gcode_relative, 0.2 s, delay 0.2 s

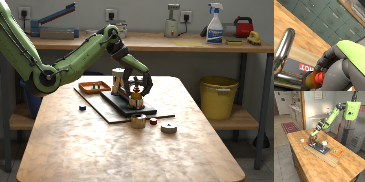R 544 -378 86, -6 -8 -99, 79 -61 0, 36, tips 15 20 124, 24 71 126, 6 71 126, -10 40 66. Base. Camera -503 -1512 547, 65 70 -28, 74 -67 4

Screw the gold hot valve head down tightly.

G91 G1 X-0.4 Y-0.9 Z0.7 A4.9 B-4.5 C-10.6 S15.6
M100 (thumb) 0.7 3.7 -1.6
M100 (index) 0.2 -2.0 -0.4
M100 (middle) 0.0 -2.1 -0.6
M100 (ring) 0.0 0.1 -1.7
